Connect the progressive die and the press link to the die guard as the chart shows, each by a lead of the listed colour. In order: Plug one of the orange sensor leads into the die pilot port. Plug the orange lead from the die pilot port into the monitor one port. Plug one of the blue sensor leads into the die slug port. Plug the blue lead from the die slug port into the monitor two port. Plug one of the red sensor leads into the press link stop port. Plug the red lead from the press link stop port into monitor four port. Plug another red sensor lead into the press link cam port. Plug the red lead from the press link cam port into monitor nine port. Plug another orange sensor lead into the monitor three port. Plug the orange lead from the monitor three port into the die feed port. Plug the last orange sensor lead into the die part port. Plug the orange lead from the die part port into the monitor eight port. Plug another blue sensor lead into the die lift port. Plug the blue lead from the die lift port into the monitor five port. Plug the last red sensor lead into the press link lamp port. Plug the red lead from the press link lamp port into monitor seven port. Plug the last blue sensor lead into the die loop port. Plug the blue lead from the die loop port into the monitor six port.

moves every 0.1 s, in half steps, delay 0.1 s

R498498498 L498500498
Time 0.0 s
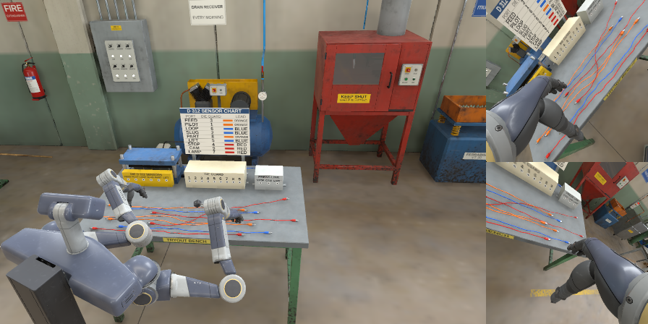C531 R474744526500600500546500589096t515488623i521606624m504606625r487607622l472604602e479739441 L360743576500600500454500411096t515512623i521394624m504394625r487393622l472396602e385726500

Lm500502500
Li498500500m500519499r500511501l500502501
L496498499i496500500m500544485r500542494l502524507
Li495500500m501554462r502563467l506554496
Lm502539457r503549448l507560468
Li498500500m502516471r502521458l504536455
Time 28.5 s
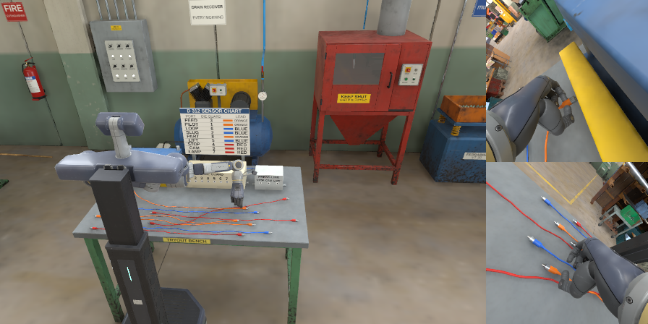C531 R487798634503600500496500400009t518530606i518564608m506543574r490540566l479539559e410740642 L314796695507600503600493495000t518464605i518442607m507455563r490457556l478458551e369741619

R494500503500498500500 L500498514
R496500500 L499498512
R496498500 L502498514
L504498518
L506498519
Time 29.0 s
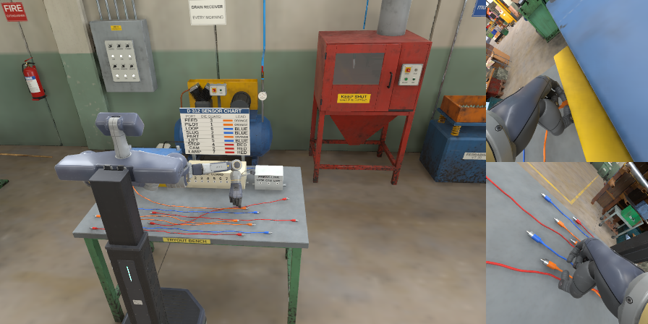C531 R486799634503600500497500400009t518530606i518564608m506543574r490540566l479539559e409741642 L314796698507600503600493495000t517464605i518442607m507455563r490457556l478458551e368741622

L507496521
L507496523
L506496519
R500500500 Lt504484490
hold
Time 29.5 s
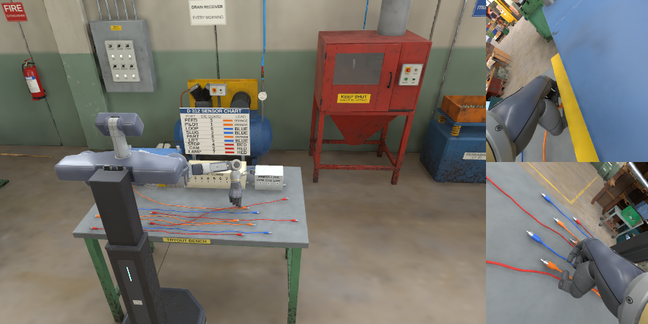C531 R485798634503600500497500400009t518530606i518564608m506543574r490540566l479539559e409740642 L314796700507600502600493496000t515463605i518441607m507455563r490457556l478458551e366740624

hold
hold
hold
R500502502
hold
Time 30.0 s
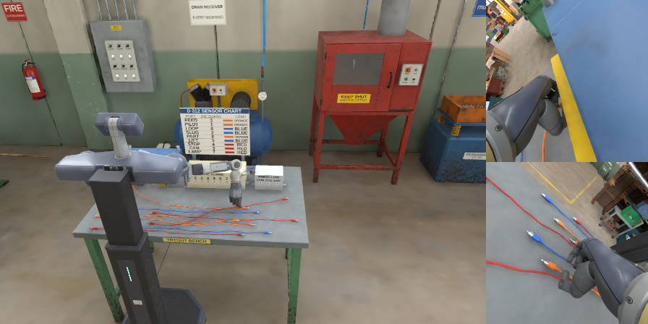C531 R486799635503600500497500400009t518530606i518564608m506543574r490540566l479539559e409740642 L314796700507600503600493496000t514463605i518441607m507455563r490457556l478458551e366740624

hold
R500500502
hold
R502502500 L507496511
R510508499500502500500 L502496502500502500500e504492500
R516516500500504500500 L499498490500500500500t504488493i503513492e507494493
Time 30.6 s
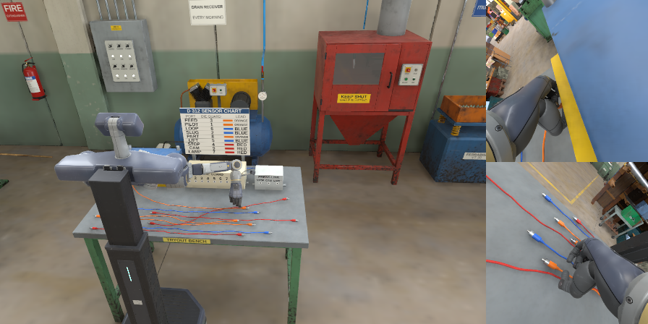C531 R486799635503600500497500400009t518530606i518564608m506543574r490540566l479539559e411741642 L314796700507600503600493496000t514463605i518441607m507455563r490457556l478458551e367740624

R520526498500506500500 L499498490t501496498i501505498
R519530494 L499498492t499500500i500499500
R510526487500502500500 L499496492t499502500i500498500
R502520484 L497494490t499503501i500497500
R499516490502500500500 L495484489t499503500
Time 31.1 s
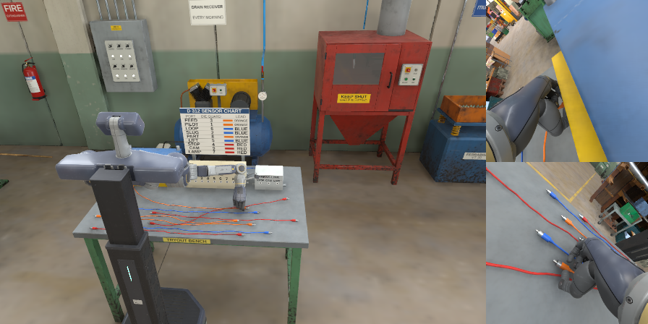C531 R491807634502600499493499400009t518530606i518564608m506543574r490540566l479539559e416743641 L314796699507600503600493496004t515466605i518439608m507455563r490457556l478458551e368740622

R498514496t500504500i500496500 L494470485
Rt500505500i500495500 L492456469t501502500i500499500m500501504r500502504l501502502
Rt500504500 L490452453t502502500i499499500m500501506r500501503l500501502
Rt500498500i501495500 L492464453m500500506r500502507l500501504
Ri501495500 L495482462t502501500m500500506r500500504l500501503e514492480
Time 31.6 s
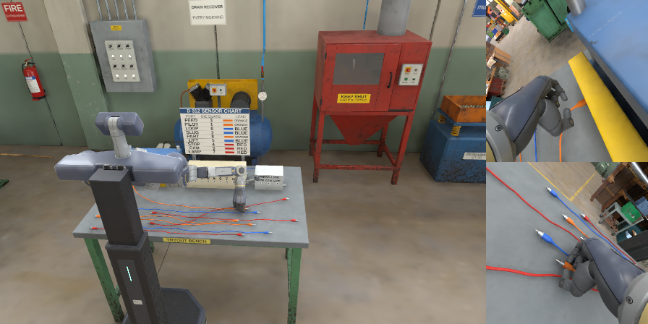C531 R491808633503600500494500400004t518533606i518561608m506543574r490540566l479539559e416744641 L312786691507600503600493496008t516469606i518437607m507456567r490458559l478459553e372738616

L497494478t502501501i500499500m500500505r500500504l501502504
Ri500495500 Lm500500504r500500502l501501503
Rt500503500i500497499r500500499 Lr500500502l501501503
Rt501511496i502491494m500500498r500500497l500501498
Rt502518492i503484490m500500497l500500497 Lr500501501l500500502
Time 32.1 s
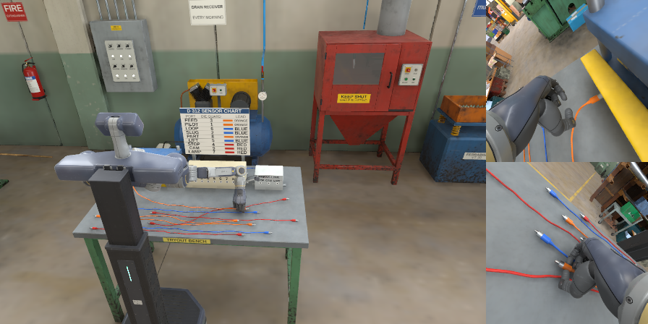C531 R491808633503600500493500400003t518532606i519557607m506543574r490540566l479539559e416744641 L312785687507600503600493496010t518470606i518436608m507456574r490459565l479461558e373737615

R498508500t502519490i504482489m500500497r500500497l501500497 Lr500501501
Rm500500497r500500497l501501498
Rm500500497r500500497l501501498 L502496498
Ri504482489m500500497r500500497l500500498
Rm500500497r500500497l500500498
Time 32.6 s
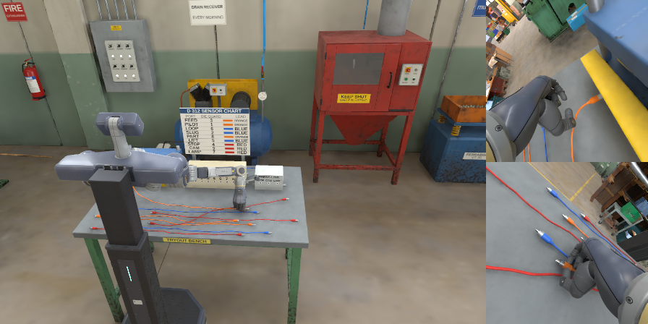C531 R491808633503600500494500400000t517535605i519556607m506543569r490540561l479540555e416744641 L312784687507600503600493496010t518471606i518436608m507456574r490460566l478461560e373737615

hold
Rt502518490m500500497r500501497l500501498
hold
L498500496
Rm500501498r499501499l500501499 L491500493500496500500
